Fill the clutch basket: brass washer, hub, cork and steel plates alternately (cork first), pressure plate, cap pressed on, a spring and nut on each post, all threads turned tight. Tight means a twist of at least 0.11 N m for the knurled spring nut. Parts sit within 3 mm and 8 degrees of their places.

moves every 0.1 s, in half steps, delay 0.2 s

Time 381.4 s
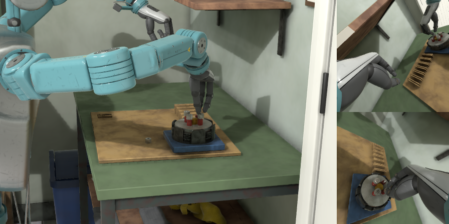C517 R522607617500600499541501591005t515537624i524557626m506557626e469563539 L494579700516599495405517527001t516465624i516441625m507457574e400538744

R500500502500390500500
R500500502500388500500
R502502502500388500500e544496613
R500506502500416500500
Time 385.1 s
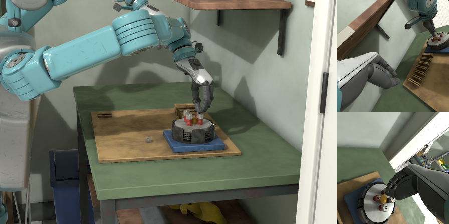C517 R522607618499600500564500423004t516536625i524555625m507555624e479548570 L494579700516599495405517527001t516465624i516441625m507457574e400538744

R500500498500390500500
R498500498500390500500
R500506498500418500500
R502516498502462500500
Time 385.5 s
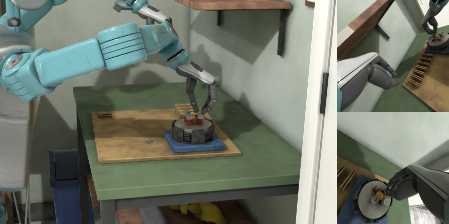C517 R522607618500600500600500496005t515536625i524556625m507557625e473554549 L494579700516599495405517527001t516465624i516441625m507457574e400538744

R502516500502520502500e505492512
R500514500500574502500
R498512500498604502500
R498512502498614502500m500502502e538462597
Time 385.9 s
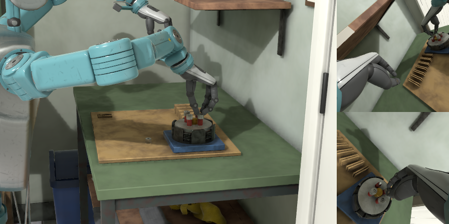C517 R522608618501600501597499525005t515536625i524556625m506556624e470558543 L494579700516599495405517527001t516465624i516441625m507457574e400538744

R498512502500616502500e535470603
R498512500500616502500t500501500m500503503e531484606
R500510500498614502500e527496604
R500510502498614502500m500504503e522508593
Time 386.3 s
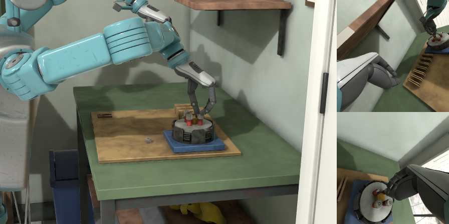C517 R522608618500600501591500459005t515536625i524556625m506555624e477550561 L494579700517599495405517527001t516465624i516441625m507457574e400538744

R498510502498586500500t500501499e516514567
R498512502498540500500m501505503e507508534
R498512500498512500500m501505504
hold
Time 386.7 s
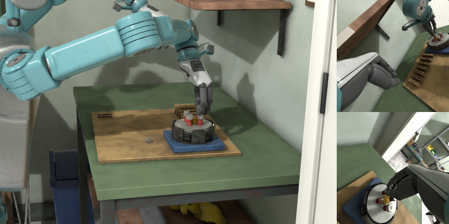C517 R522608618500600501528501404004t515537625i524556625m506555624e482550579 L494579700517599495405517527001t516465624i516441625m507457574e400538744

Rt500498500i500502500m500507504
R500508502t500494501i500506501m500513504
R500502500i500506500m500514503e496492502
R500500500500476500500m500514503e489478487
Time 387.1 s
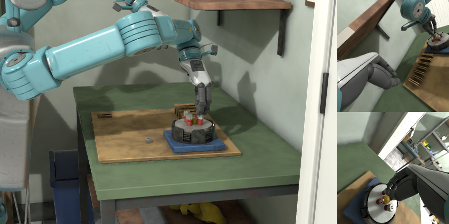C517 R522608618500600500524500403004t515537624i524556625m506555624e482550580 L494579700517599495405517527001t516465624i516441625m507457574e400538744

R500500498500436500500t500498500m500512503
R498498496500412500500m500500499
R498500498500404500500m500494498
R500500500500402500500m500493498
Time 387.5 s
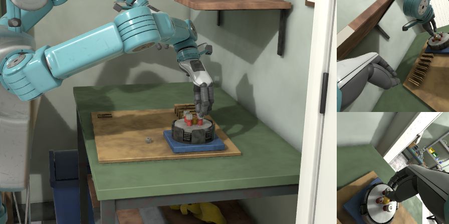C517 R522608618500600500545500410019t515532625i524562625m506570628e480547576 L495579700516599495405517527001t516465624i516441625m507457574e400538744

R498498498502402500500
R498500498502404500500e470526408
R500500498500404500500
R500502498500402500500
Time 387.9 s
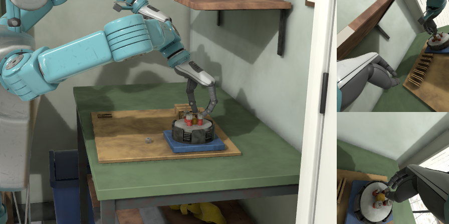C517 R522608618500600500593500463017t515531624i524562625m506563626e476550557 L494579700516599495405517527001t516465624i516441625m507457574e400538744

R500500498500402500500
R502500498500404502500
R502500500500408500500e486524473
R502502498500410500500
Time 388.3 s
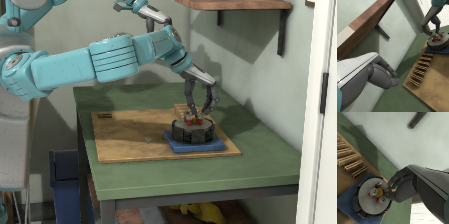C517 R522608618500600500597500525016t515531624i524562625m506563626e470559541 L494579700516599495405517527001t516465624i516441625m507457574e400538744

R502500498500410500500
R502502500500410500500
R502502500500406500500
R500502500500414500500
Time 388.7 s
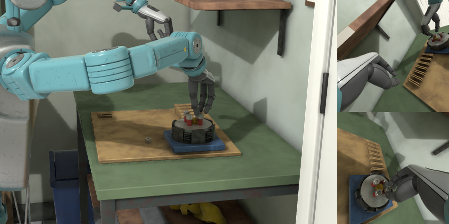C517 R522608617499600500552500585016t515531624i524562625m506563626e468563538 L494579700517599495405517527001t516465624i516441625m507457574e400538744

R498508502502448500500
R498514502
R500516500
R500512500
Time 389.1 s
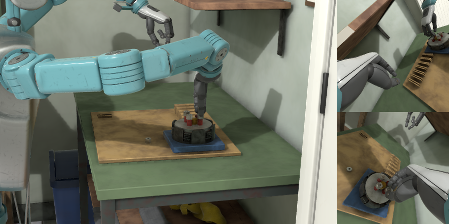C517 R522609617500600500499500600016t515531624i524562625m506563626e474566545 L495579700516599495405517527001t516465624i516441625m507457574e400538744

R500508500
hold
hold
Rt500501500m500498500
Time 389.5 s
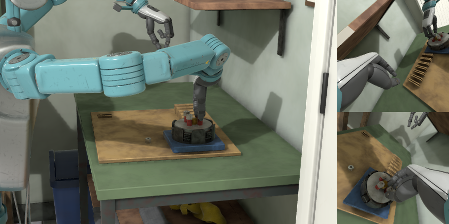C517 R522611617500600500498500600016t515531624i524562625m506563626e474567545 L495579700516599495405517527001t516465624i516441625m507457574e400538744

Rt500505500i500496500m500494500
hold
Rt500505500i500496500m500499499
Rt500500499i500495500
R500500500t500503499i499500500m500496499
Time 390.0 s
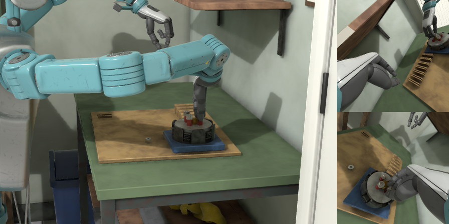C517 R522611617500600500498500600012t515534625i524560625m506560626e474567545 L494579700516599495405517527001t516465624i516441625m507457574e400538744

Rt501511496i499496498m500492497
Rt501518494i498494497m499489496
hold
Ri499494498
Rt501517494i499493498
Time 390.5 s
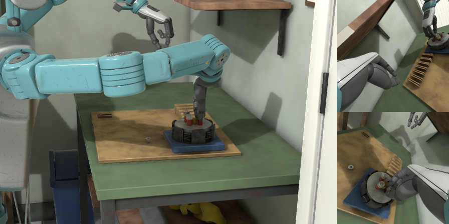C517 R522611617500600500498500600009t516535624i524558625m506559626e474567545 L495579700516599495405517527001t516465624i516441625m507457574e400538744

hold
Rt501518494
Ri498493497m500490496
R500500500500518500500t501519493i498492497
R498500500500542500500
R498500500500558498500e477492468
R498500500500562500500t502520493i498492497m500489495
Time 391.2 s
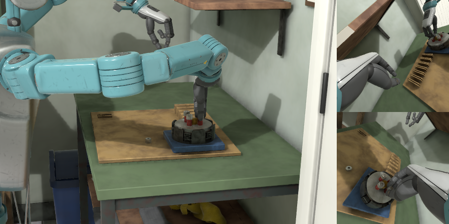C517 R522611617500600500508500600008t515536624i524558625m506559626e474567544 L495579700516599495405517527001t516465624i516441625m507457574e400538744

R498500502500562500500t503521492i498491497m500488495
R498500502500560500500m500488494
R498500502500560500500m499488494
R498500502500562502500e496484500
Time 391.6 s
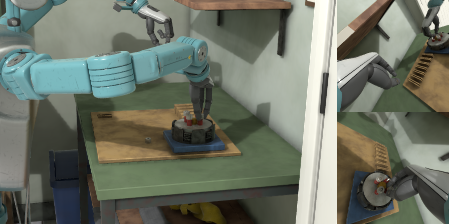C517 R522611618500600500551500586007t514536624i524557625m507559626e469565538 L495579700516599495405517527001t516465624i516441625m507457574e400538744

R498500502500564502500
R500500502500562500500
R500500502500544500500
R500498500
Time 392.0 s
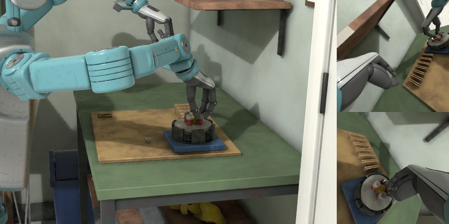C517 R522611618500600500584500555007t514536624i524557625m506559626e468563538 L495579700516599495405517527001t516465624i516441625m507457574e400538744

R500498500500504500500
hold
hold
Rt504519493i498492497m500489495
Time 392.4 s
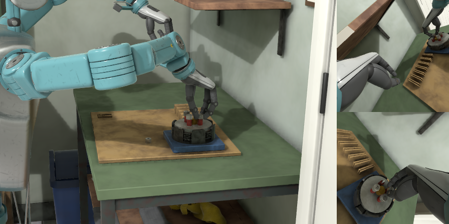C517 R522611618500600500590499543007t514536624i524557625m506559626e469561540 L495579700516599495405517527001t516465624i516441625m507457574e400538744

Rt502509497i499496499m500495498
Rt500499500i500501500m499500500
Rm500501500
Rt500499500i500502500m500501500
Rt500498500i500502500m500502500
Rt500497500i500503500m500503500
hold
Rt500496500i500501500
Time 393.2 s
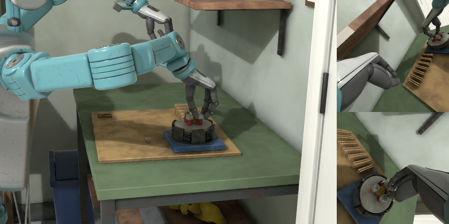C517 R522611618500600500590500543011t513534624i524559625m506561626e469561540 L495579700516599495405517527001t516465624i516441625m507457574e400538744

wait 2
Rt500496501
hold
R498492498t501495501
R500480498
R500480498500472502500e491496491
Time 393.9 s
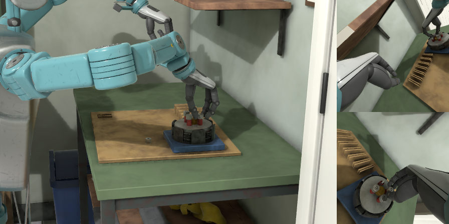C517 R522611618500600500590500543015t513533624i524561625m506564626e469561540 L495579700516599495405517527001t516465624i516441625m507457574e400538744

R500490498500434502500
R502498498500414500500t500501500m500499499
R502502498500410498500t500502500i500501500
R502500500500408498500t501502500e519530516 Le498500500
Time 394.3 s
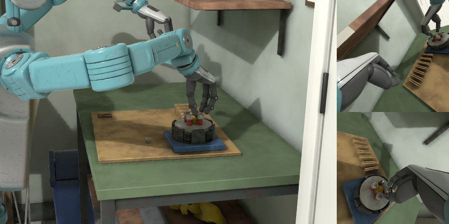C517 R522608617499600500573501569019t514529624i524561625m506564626e468561538 L494579700516599495405517527001t516465624i516441625m507457574e400538744

R502500500500404500500m501500500
R500504500500410500500
R500508502502446500500
R498514502
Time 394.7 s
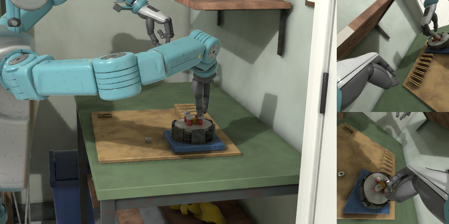C517 R522608617500600499521501598017t515530624i524562625m506563625e472567541 L494579700516599495405517527001t516465624i516441625m507457574e400538744

R500516500
R500512498
R500506500
hold
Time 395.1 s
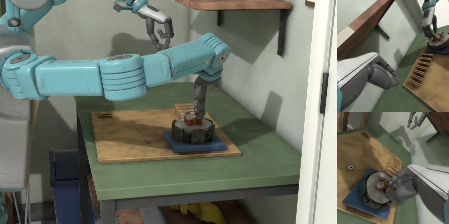C517 R522611617500600500498500600017t515531624i524562625m507563625e475568545 L494579700516599495405517527001t516465624i516441625m507457574e400538744

hold
Rt500502500m500498500
Rt500505500i500496500m500495500
Rt500505500m500494500
Rt500501500i500496500m500494500
Ri500495500m500500499
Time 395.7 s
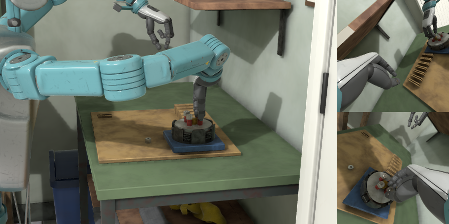C517 R522611618500600500498500600016t515531625i524562625m507562626e475569545 L494579700516599495405517527001t516465624i516441625m507457574e400538744

Rt501508498i499498499m499496498
Rt502518494i499495498m499492496
Rt502521493i498493497m499490496
Rt501517494i499494497m500492496
R500500500m500491496
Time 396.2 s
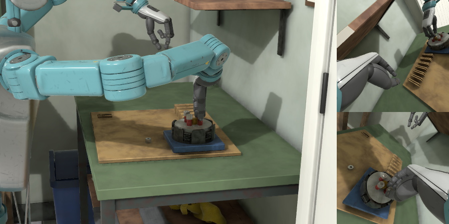C517 R522611618500600500498500600010t515534625i524558625m506559626e475569545 L494579700516599495405517527001t516465624i516441625m507457574e400538744

Ri499494498
R500500500500518500500m499491496
R498500500500542500500
R498500500500558500500
R498500500500562500500
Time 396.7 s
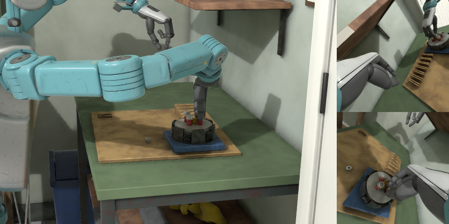C517 R522611617500600500507500600009t516535624i524558625m507559626e474569544 L495579700516599495405517527001t516465624i516441625m507457574e400538744

R498500500500562500500t501518493i498493497m499489495
R498500502500562500500t501520493i498492497m499488495e487488485
R498500502500562500500t501521492i498491497m500487494
R500500502500562500500i498492497
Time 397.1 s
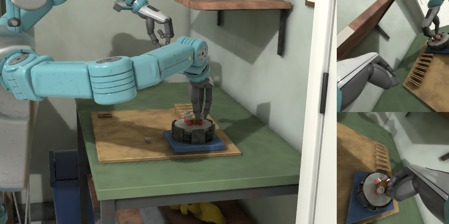C517 R522611618500600500551500586008t516536624i524557625m506559626e470568538 L494579700516599495405517527001t516465624i516441625m507457574e400538744

R500500502500562502500
R500500502500562502500
R500500500500544500500t501518493i499494498m498488495
Rt502521492i499493497m498487494
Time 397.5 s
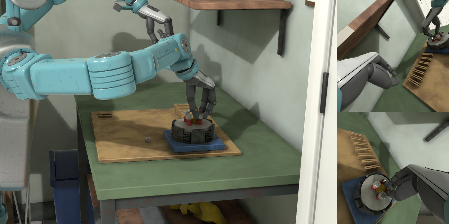C517 R522611618500600500580500560007t515536624i524556625m507559626e469566538 L495579700516599495405517527001t516465624i516441625m507457574e400537744

R500498500500504500500t501517494i499495498m499489495
Rt501514495i499496498
Rt501513496i499497499m500490496
Rt500506498i499498499m499496498
Rt500501500i500499500m499500500
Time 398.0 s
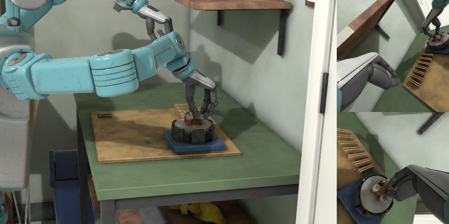C517 R522611618500600500590500543008t515535624i524557624m507559626e470565540 L495579700516599495405517527001t516465624i516441625m507457574e400537744

Rt500499500i500501500m499501500
Rt500499500i500501500m500502500
Rt500498500i500502500m500502500
Rt500497500i500502500m500503500
Ri500502500m500502500
R498500500t500497500i500501500
Rt500496500
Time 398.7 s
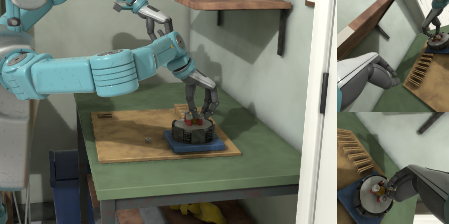C517 R522611618500600500590500543013t515534624i524559625m506563626e470565540 L495579700516599495405517527001t516465624i516441625m507457574e400537744

hold
hold
Rt500496500
R498498498
R498494498t500495501
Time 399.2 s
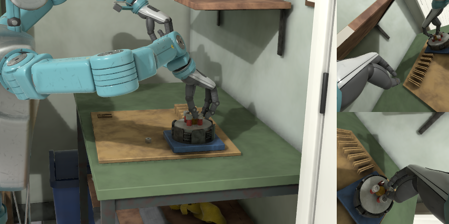C517 R522611618500600500590500543014t515533624i524560625m506564626e470565540 L495579700516599495405517527001t516465624i516441625m507457574e400537744

R498486498e496490500
R500478498
R500482498
hold
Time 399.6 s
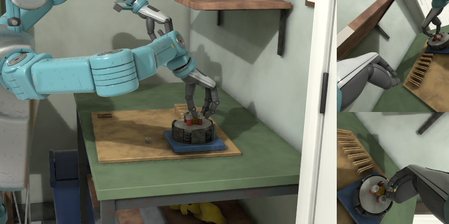C517 R522610618500600500590500543016t515531624i524560625m506564626e470564540 L495579700516599495405517527001t516465624i516441625m507457574e400537743

Rt500501500
Rt500503500
Rt500502500i500501501m500497499
R500498500t500505500i500497501m500493499
